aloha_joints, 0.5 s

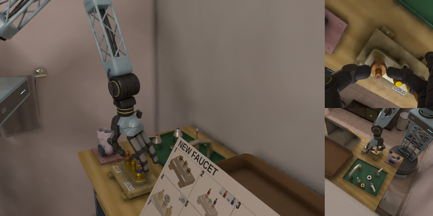R joints -15 43 -26 123 50 24 -16, 583 -66 881, 0 1 -100, 81 -59 0, 28, tips 0 -27 158, 30 100 174, 0 24 160, -30 95 176. Torso joints 592. Camera 597 -1047 1453, 11 93 -36, 99 -12 -1
[-0.256, 0.758, -0.457, 2.155, 0.868, 0.422, -0.284, 0.18, 0.000, -0.027, 0.158, 0.030, 0.100, 0.174, 0.000, 0.024, 0.160, -0.030, 0.095, 0.176, 0.592]

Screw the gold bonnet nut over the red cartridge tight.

[-0.219, 0.748, -0.410, 2.155, 0.804, 0.397, -0.503, 0.20, 0.000, -0.028, 0.158, 0.030, 0.100, 0.174, 0.000, 0.025, 0.161, -0.030, 0.095, 0.177, 0.593]
